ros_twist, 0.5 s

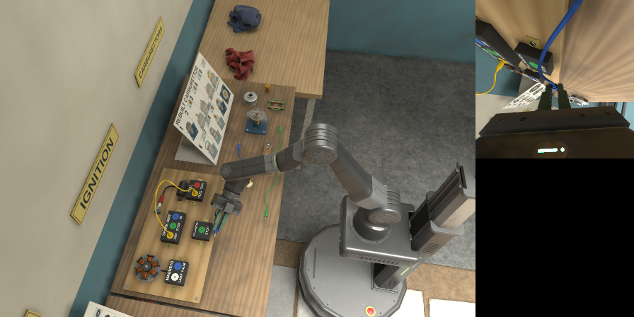R 663 145 73, 26 79 -56, -89 -3 -45, 11. Base. Camera 454 674 1420, 12 -53 -84, -98 -18 -3

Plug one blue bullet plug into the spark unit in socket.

twist: {linear: {x: 0.045, y: -0.007, z: 0.052}, angular: {x: -0.31, y: -0.64, z: 0.14}}
gripper: {position: 0.000}
cmd_vel: {linear: {x: 0.000, y: 0.000}, angular: {z: 0.000}}
